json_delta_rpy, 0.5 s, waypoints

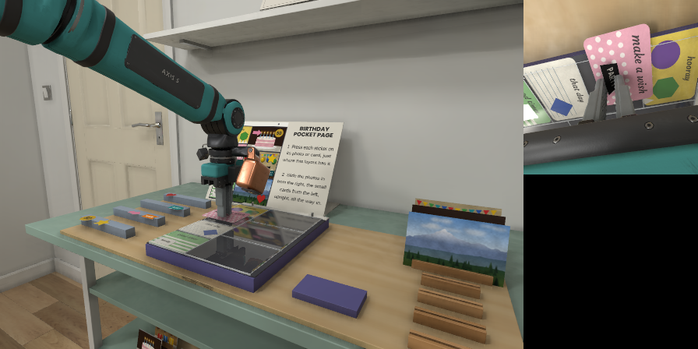R 677 -185 57, 0 0 -100, 96 -27 0, 12. Camera -8 -464 288, 95 26 -19, 26 -97 0

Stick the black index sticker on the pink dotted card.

{"arm": {"position": {"x": 0.0, "y": 1.0, "z": -6.2}}}
